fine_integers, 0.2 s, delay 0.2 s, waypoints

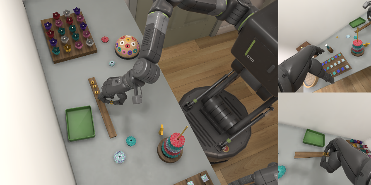R 679 -196 92, 11 9 -99, 76 -65 2, 4, tips 18 33 106, 18 60 108, 6 44 68, -10 42 61, -22 40 55. L 534 277 293, -2 -8 -100, -98 20 0, 96, tips 15 12 123, 21 -106 124, 4 -106 125, -13 -107 122, -28 -104 102. Camera 901 168 978, -34 -34 -88, -82 56 9
67921,-19610,9156,-28068,-13021,-2122,391,1805,3273,10637,1815,5958,10758,632,4369,6828,-954,4158,6106,-2156,4032,5521,53356,27679,29309,19409,-23856,829,9600,1506,1200,12308,2108,-10565,12424,400,-10618,12530,-1252,-10691,12154,-2812,-10437,10222

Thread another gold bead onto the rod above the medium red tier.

66188,-15337,13141,-27493,-14091,-2072,117,1817,3429,10489,1815,5708,10644,624,4370,6917,-964,4108,6197,-2135,4033,5511,53405,27634,29291,19471,-23802,875,9600,1506,1200,12308,2108,-10565,12424,400,-10618,12530,-1252,-10691,12154,-2812,-10437,10222
